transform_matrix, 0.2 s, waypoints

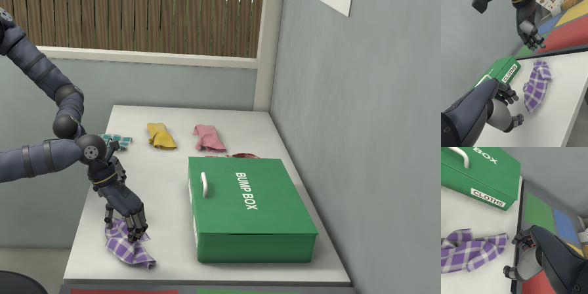R 591 -395 104, -15 5 -99, 96 -23 -15, 52, tips 15 13 124, 21 80 126, 4 81 126, -13 81 121, -27 82 109. L 512 -183 85, 24 -10 -96, -86 43 -26, 31, tips 15 -24 124, 21 -70 126, 4 -70 126, -13 -70 121, -27 -72 109. Base. Camera 773 -1542 832, 3 92 -39, 100 0 8
right matrix: 0.237 0.960 -0.147 0.591 0.971 -0.232 0.052 -0.395 0.016 -0.155 -0.988 0.104; gripper: 0.052; thumb: 0.015 0.013 0.124; index: 0.021 0.080 0.126; middle: 0.004 0.081 0.126; ring: -0.013 0.081 0.121; little: -0.027 0.082 0.109
left matrix: -0.443 -0.863 0.244 0.512 -0.896 0.433 -0.097 -0.183 -0.022 -0.262 -0.965 0.085; gripper: 0.031; thumb: 0.015 -0.024 0.124; index: 0.021 -0.070 0.126; middle: 0.004 -0.070 0.126; ring: -0.013 -0.070 0.121; little: -0.027 -0.072 0.109
base: 0.000 0.000 0.000

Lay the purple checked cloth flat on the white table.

right matrix: 0.338 0.922 -0.188 0.581 0.941 -0.328 0.082 -0.384 0.014 -0.205 -0.979 0.097; thumb: 0.015 0.014 0.124; index: 0.021 0.081 0.126; little: -0.027 0.083 0.109
left matrix: -0.370 -0.869 0.328 0.510 -0.929 0.352 -0.116 -0.190 -0.015 -0.348 -0.937 0.075; thumb: 0.015 -0.023 0.124
